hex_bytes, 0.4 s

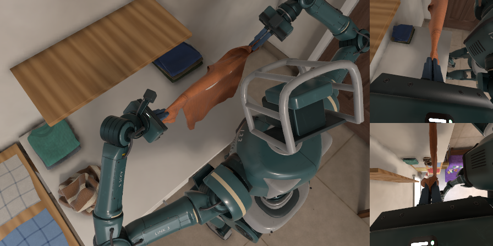R 239 713 636, -69 53 -50, 67 19 -72, 4. L -59 704 368, 43 70 57, 67 18 -72, 2. Base. Camera 1891, 1 90 43, 100 -1 0

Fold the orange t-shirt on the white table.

86584B8587EE7F4805F1F7B184786D7FB7F37EAFFF800800800
